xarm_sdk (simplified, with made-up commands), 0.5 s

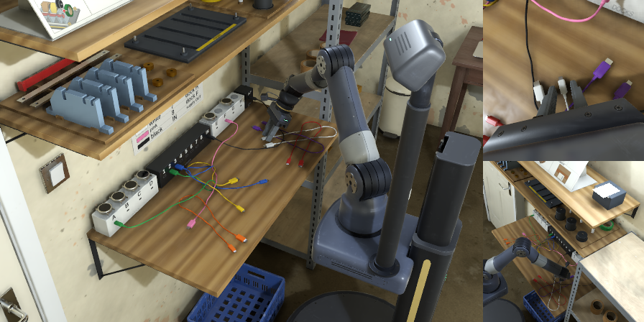R 523 -255 935, 33 34 -88, 72 -70 0, 29. Base. Camera -216 1256 2085, 39 -69 -60, -88 -48 -1
arm.set_servo_cartesian([522.5, -255.2, 935.3, -179.8, -28.1, 45.6])
arm.set_gripper_position(223)
base.move(0.0, 0.0, 0.0)

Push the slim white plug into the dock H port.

arm.set_servo_cartesian([521.7, -254.9, 932.9, -179.7, -28.1, 45.6])
arm.set_gripper_position(0)
base.move(0.2, -0.1, 0.0)
